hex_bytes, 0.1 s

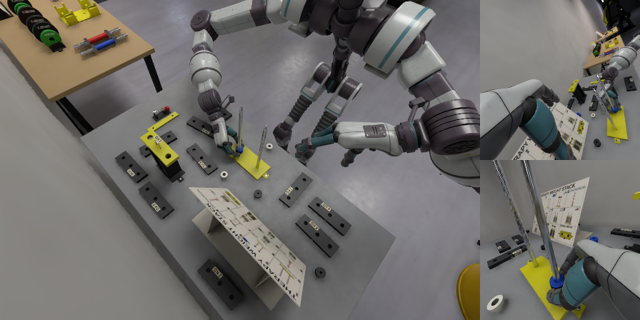R 17 852 540, 63 75 -21, -25 -6 -97, 19, tips 31 27 154, 24 78 153, 9 56 79. L 241 495 303, -30 95 4, 95 30 -11, 119, tips 21 14 152, 30 -130 154, 6 -130 154. Base. Camera 881, 3 87 50, 100 -3 0

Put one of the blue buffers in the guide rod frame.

800800800800800800D427FD7F680D7FA811805800800800800800800800800800000800800800800800800800800800800800800
